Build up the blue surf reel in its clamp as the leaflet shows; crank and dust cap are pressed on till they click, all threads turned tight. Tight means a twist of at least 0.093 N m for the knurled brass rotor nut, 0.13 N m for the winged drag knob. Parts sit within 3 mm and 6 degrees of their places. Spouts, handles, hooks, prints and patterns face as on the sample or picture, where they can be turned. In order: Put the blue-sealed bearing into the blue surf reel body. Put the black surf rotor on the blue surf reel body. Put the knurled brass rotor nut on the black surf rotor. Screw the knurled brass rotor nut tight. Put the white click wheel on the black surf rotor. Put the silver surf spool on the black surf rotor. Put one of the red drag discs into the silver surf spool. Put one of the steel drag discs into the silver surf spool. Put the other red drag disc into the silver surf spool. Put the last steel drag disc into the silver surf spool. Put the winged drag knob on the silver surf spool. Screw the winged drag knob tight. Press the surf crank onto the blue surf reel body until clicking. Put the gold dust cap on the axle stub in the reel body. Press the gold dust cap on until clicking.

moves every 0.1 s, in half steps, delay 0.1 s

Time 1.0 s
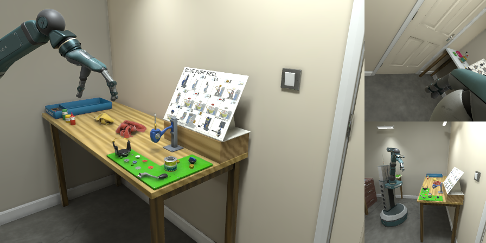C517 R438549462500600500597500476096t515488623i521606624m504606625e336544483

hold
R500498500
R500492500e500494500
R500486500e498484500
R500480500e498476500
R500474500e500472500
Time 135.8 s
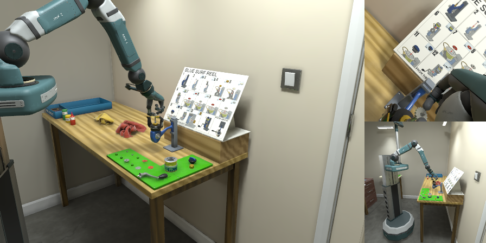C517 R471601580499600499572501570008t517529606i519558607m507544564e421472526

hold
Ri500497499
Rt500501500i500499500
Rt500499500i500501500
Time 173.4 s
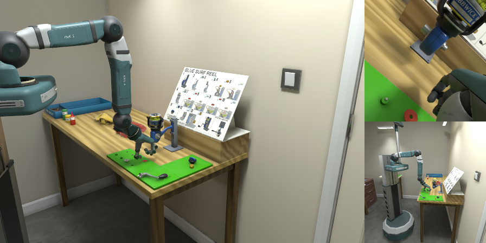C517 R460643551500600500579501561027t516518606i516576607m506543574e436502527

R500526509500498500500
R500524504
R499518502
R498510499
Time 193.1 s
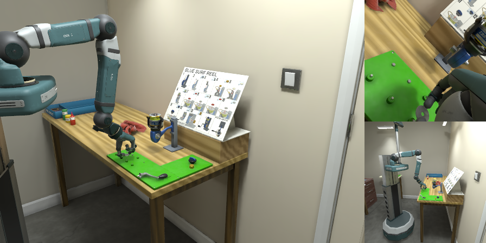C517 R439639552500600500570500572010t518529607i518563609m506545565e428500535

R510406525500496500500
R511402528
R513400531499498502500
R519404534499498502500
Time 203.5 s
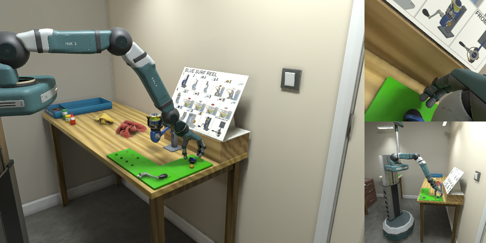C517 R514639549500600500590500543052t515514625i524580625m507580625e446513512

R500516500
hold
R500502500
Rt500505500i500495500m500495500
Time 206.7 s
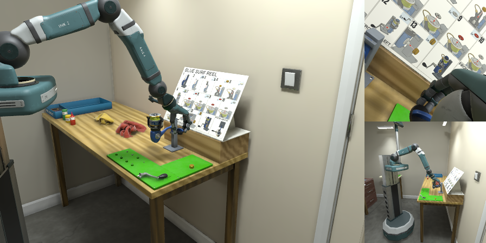C517 R499609559500600500585500552030t516524624i524568626m507569625e436482516

R440418543500486500500
R433432549500486500500
R425448554499484502500
R424466558499482502500
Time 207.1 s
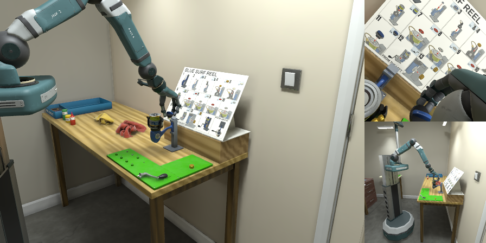C517 R486592568501600500580499560030t516524624i524568625m507569625e425467517

R429484556499484502500
R445496542500488500500
R464502527500492500500
R481502515
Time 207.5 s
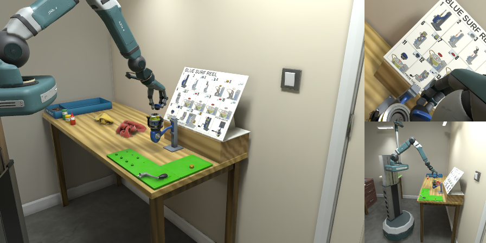C517 R472588578500600500572500569030t516524624i524568625m507569625e417462521

hold
hold
R500500500500500500500
hold
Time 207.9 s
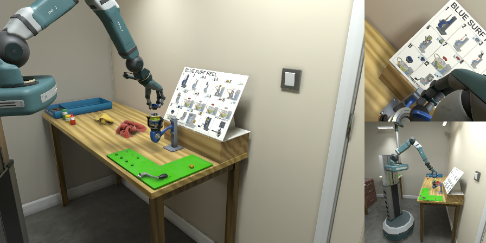C517 R470588580500600500571500570030t516524624i524568625m507569625e416463522

hold
R500504500
R502510501
R502514501
R503514499
R501516498
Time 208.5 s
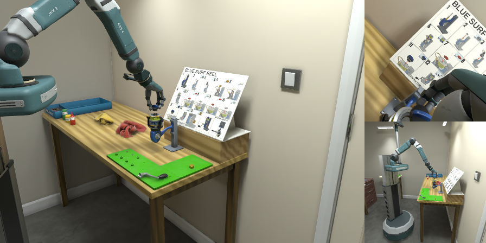C517 R470590580500600500571500570030t516524624i524568625m507569625e417464523

R498516499
R498516499
R500514500
R500514500
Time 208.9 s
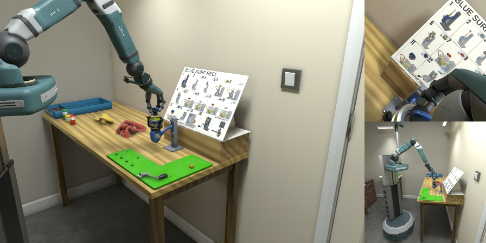C517 R470593580500600500571500570030t516524624i524568625m507569625e418466524

R500512500
hold
hold
hold
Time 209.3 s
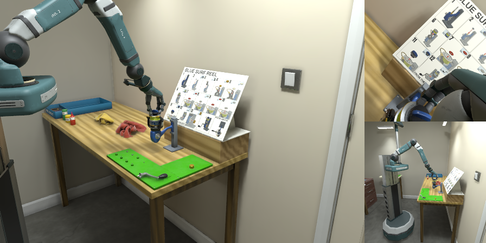C517 R470595580500600500571500570030t516523624i524568625m507569625e419468525

hold
hold
hold
hold
hold
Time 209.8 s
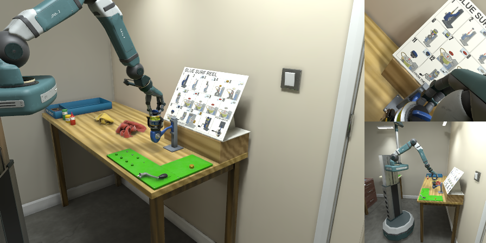C517 R470595580500600500571500570030t516523624i524568625m507569625e419468525

Rt500507499i499497500m500497499
Rt500501500i500499500m500499500
Rt500498500i500502500m500502500
Rt500496500i500504500m500504500
Rt500495500i500507500m500507500
hold
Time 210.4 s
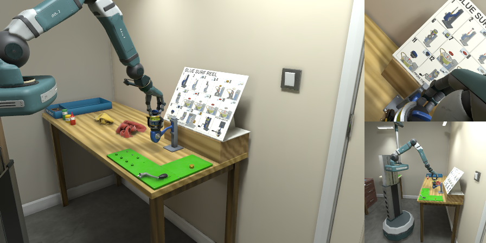C517 R470595580500600500571500570034t516521625i524569625m507570625e419468525

Rt500499500m500503500
hold
R500494500
R500484500i499500500
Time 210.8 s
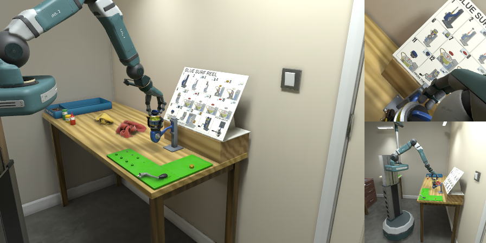C517 R470595580500600500571500570043t516518625i524575625m507576625e419468525

R501470498
R501460498
R500458500
R498466499
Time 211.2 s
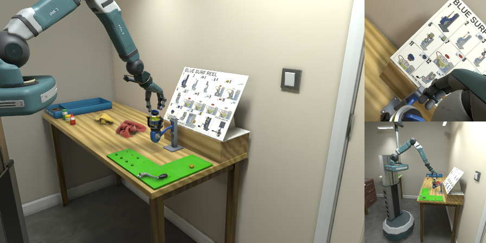C517 R470590580500600500571500570043t516518625i524575625m507576625e417464523

R500476500
hold
hold
hold
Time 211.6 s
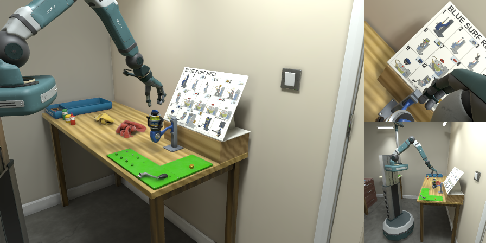C517 R470584580500600500571500570043t516518625i523575625m507576625e415461521

hold
hold
Rt515507500i501511500m500504501
Rt540526493i502532496m500517503
Rt551548478i503556482m499552495
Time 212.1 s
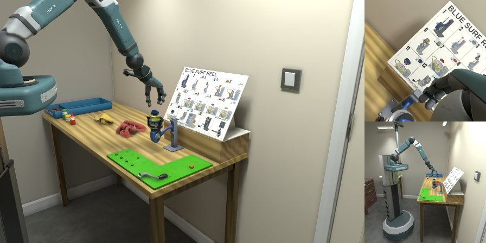C517 R470585580500600500571500570043t518519625i524577626m507576626e415461521

Rt538563461i502551476m498568479
Rt503565454i501536476m497555475
Ri500516485m498528481
Rt489519486i500504496m499505496
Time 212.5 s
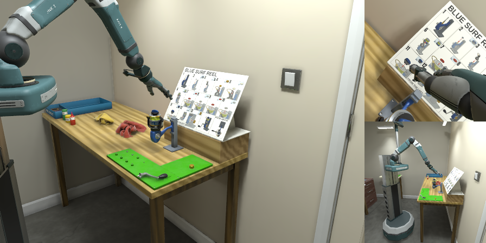C517 R470585580500600500571500570037t569591582i527639602m505647608e415461521

Rt498500501i496488511m500492507
Rt497486510i491460526m499452521
Rt487472513i491427527m500410501
Rt475460508i495422514m502409468
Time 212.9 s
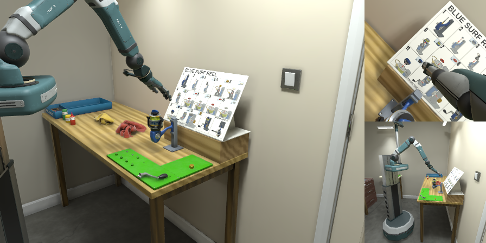C517 R470585580500600500571500570011t558594583i520618618m504622622e415461521

Rt466455496i499446502m503442452
Rt475468492i500477497
Rt485481496i500494499m501496488
Rt493494497i500496499m500499494
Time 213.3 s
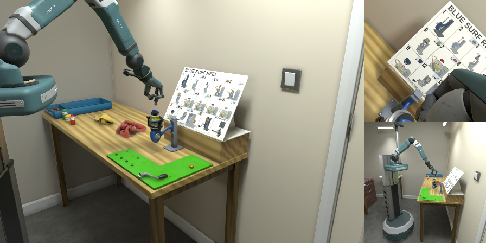C517 R470585580500600500571500570000t525547583i517554626m506544579e415461521

Rt498498498i501495498
R499504502507500495500t499499498
R501508503513500488500i500498499
R500512504518500482500
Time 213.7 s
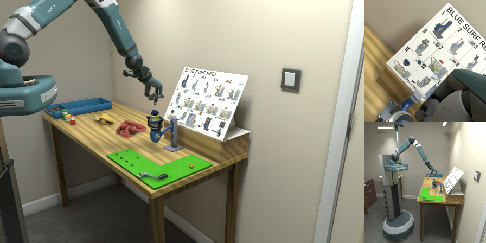C517 R470585580503600503571496570000t522544581i518548624m506544575e415461521

R501516507523500478500
R501524507523500478500
R500528504518500482500
R501528503511500488500
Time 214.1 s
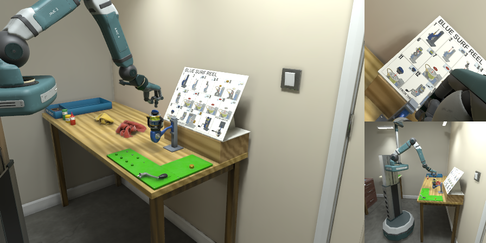C517 R471589582517597518569475568000t521544581i517548624m506544575e417465523

R500522500
R500512500
R500504500500500500500
hold
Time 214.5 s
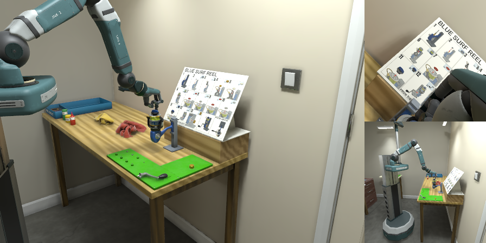C517 R471593583521596521568471567000t521544581i517548624m506544575e419469526

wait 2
R509500491500502500500
R517500480500504500500
R516500472500506500500
R508500471i499504501
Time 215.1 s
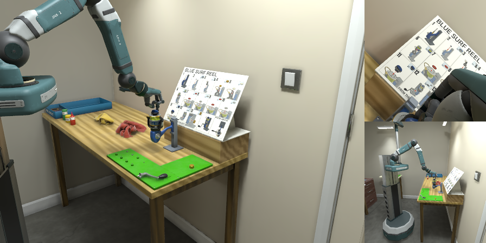C517 R473593581521596520569471566000t521544581i517548624m506544575e420469525

R496500473500502500500i499503501
R487500478i500502501
R479500489500498500500i501495499
R473500500500496500500
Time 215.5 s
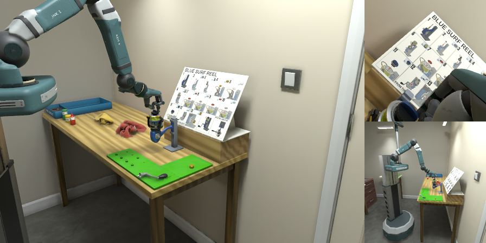C517 R472593576522596520570471565000t521544581i516553626m506544575e421468523

R471502512500494500500i501493498
R475500523500494500500i501494498
R483500529499494502500
R493500532500494500500
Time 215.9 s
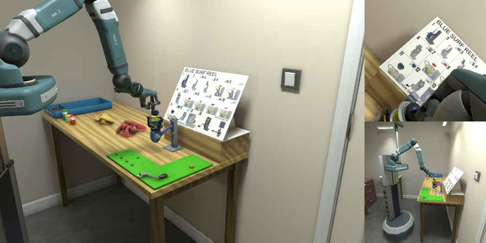C517 R467593577521596521568471567000t521544581i517547624m506544575e419468525

R506500528
R517500520500500500500
R525500508500502500500i499502501
R527502496500504500500
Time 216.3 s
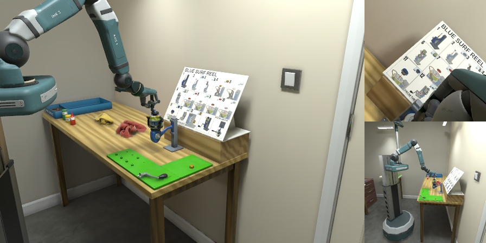C517 R468593583520596521566471569000t521544581i518544623m506544575e418469526

R526502484500506500500i499504501
R523500476500506500500
R515500470500506500500
R505500469500506500500i499503501
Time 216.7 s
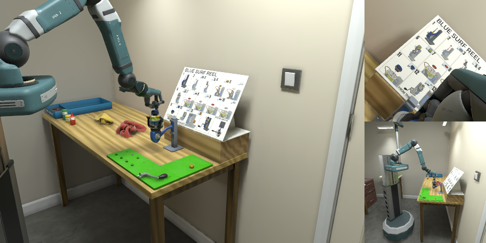C517 R473593581521596520569471566000t521544581i518546624m506544575e420470525

R491500473i499503501
R482500482500500500500i499504501
R476500494500498500500
R473500504500496500500
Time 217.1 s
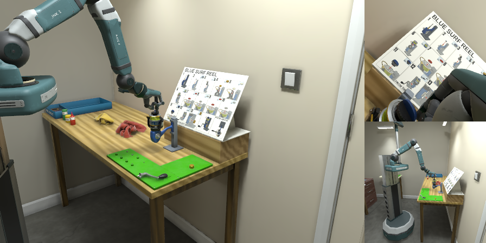C517 R472593575522596520570471565000t521544581i517548625m506544575e421468523

R474500516500494500500
R478500525500492500500i499503501
R486500531500494500500
R497500532500496500500
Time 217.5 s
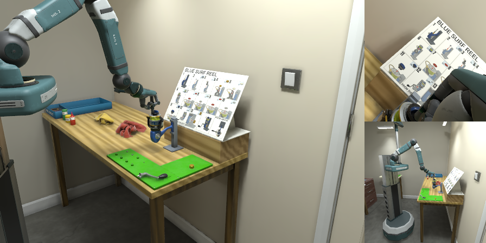C517 R467593578521596521568471567000t521544581i517546624m506544575e419468525

R510500525
R519500516
R525500504500502500500
R529500492500504500500
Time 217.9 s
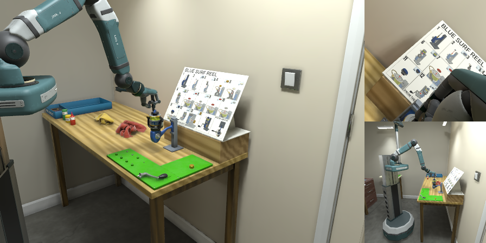C517 R468593583520596521567471569000t521544581i517549625m506544575e419469526

R526500480500506500500i500501500
R521500472500506500500
R511500470500506500500
R501500471i500498499
